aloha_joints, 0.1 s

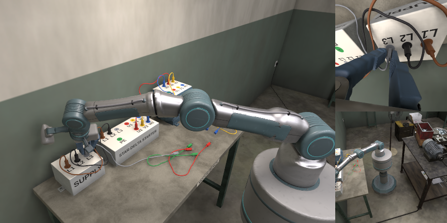R joints -56 72 29 -23 71 75, 560 628 115, 40 -8 -92, 22 98 1, 13. Torso joints 179. Base. Camera -196 765 731, 70 -50 -52, -56 -83 4
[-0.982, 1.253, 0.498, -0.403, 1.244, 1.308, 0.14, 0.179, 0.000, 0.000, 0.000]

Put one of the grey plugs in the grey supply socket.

[-0.982, 1.236, 0.556, -0.412, 1.197, 1.323, 0.00, 0.179, 0.000, 0.000, 0.000]
